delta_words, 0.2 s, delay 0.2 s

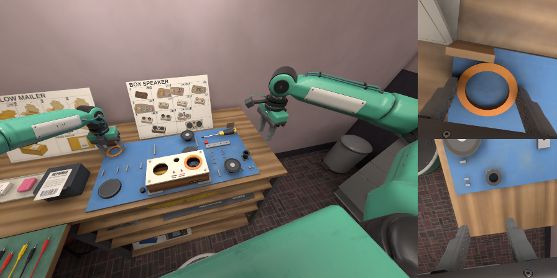R 224 391 436, 1 100 0, -26 0 97, 46. L -473 546 485, 0 100 0, 97 0 24, 75. Base. Camera 572, 0 70 72, 100 0 0

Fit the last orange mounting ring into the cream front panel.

R right 0 L right 2 up 34 near 1 close 10 B500500500
